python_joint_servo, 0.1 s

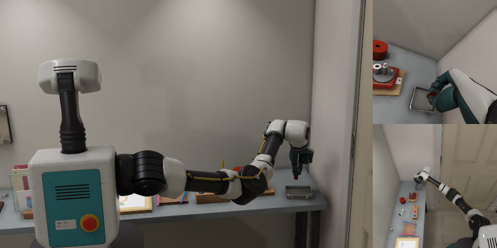R joints 44 59 59 49 -70 -2, 499 -711 95, 0 2 -100, 90 -43 -1, 5, tips 16 34 124, 23 55 126, 6 54 125, -10 43 56, -22 42 51. Torso joints 224. Base. Camera -1294 -213 992, 93 -6 -36, -8 -100 -4
arm.servo_j([0.775, 1.036, 1.030, 0.847, -1.225, -0.035])
arm.gripper.move(0.005)
arm.move_thumb(0.016, 0.034, 0.124)
arm.move_index(0.023, 0.055, 0.126)
arm.move_middle(0.006, 0.054, 0.125)
arm.move_ring(-0.010, 0.043, 0.056)
arm.move_little(-0.022, 0.042, 0.051)
torso.move(0.224)
base.move(0.000, 0.000, 0.000)

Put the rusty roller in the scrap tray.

arm.servo_j([0.748, 1.020, 0.976, 0.849, -1.155, -0.062])
arm.gripper.move(0.000)
arm.move_thumb(0.016, 0.044, 0.121)
arm.move_index(0.022, 0.050, 0.124)
arm.move_middle(0.005, 0.049, 0.123)
